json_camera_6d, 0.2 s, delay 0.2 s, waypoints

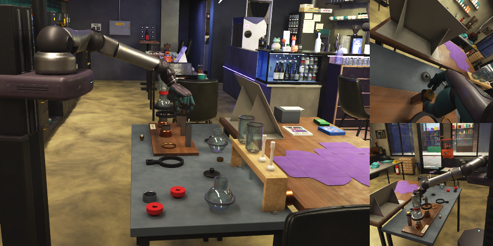R -6 -67 1778, -3 96 26, 97 9 -23, 36, tips 15 21 125, 24 72 125, 6 72 125, -10 41 65, -21 40 59. Base. Camera 544, 3 -97 -26
{"arm": {"position": [-0.006, -0.067, 1.778], "rotation": [0.245, -0.246, 0.938, 0.969, 0.092, -0.229], "gripper": 0.036, "thumb": [0.015, 0.021, 0.125], "index": [0.024, 0.072, 0.125], "middle": [0.006, 0.072, 0.125], "ring": [-0.010, 0.041, 0.065], "little": [-0.021, 0.040, 0.059]}, "base": [0.000, 0.000, 0.000]}

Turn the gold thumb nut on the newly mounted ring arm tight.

{"arm": {"position": [-0.007, -0.067, 1.778], "rotation": [-0.114, -0.262, 0.958, 0.993, 0.002, 0.119], "gripper": 0.033, "thumb": [0.014, 0.022, 0.125], "index": [0.024, 0.072, 0.126], "middle": [0.006, 0.072, 0.125], "ring": [-0.010, 0.040, 0.066], "little": [-0.021, 0.040, 0.059]}, "base": [0.000, 0.000, 0.000]}
